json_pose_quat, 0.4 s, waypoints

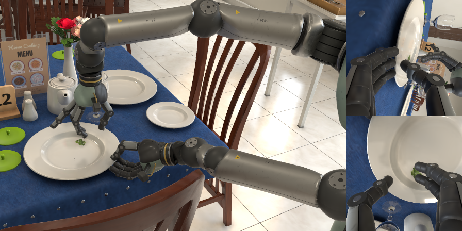R 647 -514 71, 0 1 -100, 100 -8 0, 38, tips 0 -29 145, 23 26 146, 0 26 146, -23 103 129. L 623 -389 41, 63 -68 -38, 25 -28 93, 7, tips 0 2 143, 23 -18 146, 0 -22 146, -23 -22 146. Camera 964 398 731, -46 -71 -53, -87 49 9
{"right": {"position": [0.647, -0.514, 0.071], "rotation": [0.005, -0.736, -0.676, -0.004], "gripper": 0.038, "thumb": [0.000, -0.029, 0.145], "index": [0.023, 0.026, 0.146], "middle": [0.000, 0.026, 0.146], "ring": [-0.023, 0.103, 0.129]}, "left": {"position": [0.623, -0.389, 0.041], "rotation": [0.517, 0.774, 0.302, 0.206], "gripper": 0.007, "thumb": [0.000, 0.002, 0.143], "index": [0.023, -0.018, 0.146], "middle": [0.000, -0.022, 0.146], "ring": [-0.023, -0.022, 0.146]}}

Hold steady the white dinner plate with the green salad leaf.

{"right": {"position": [0.647, -0.514, 0.070], "rotation": [0.005, -0.738, -0.674, -0.008], "thumb": [0.000, -0.028, 0.144]}, "left": {"position": [0.625, -0.385, 0.049], "rotation": [0.527, 0.775, 0.286, 0.201], "gripper": 0.079, "thumb": [0.000, 0.049, 0.145], "index": [0.023, -0.047, 0.147], "middle": [0.000, -0.051, 0.147], "ring": [-0.023, -0.050, 0.146]}}
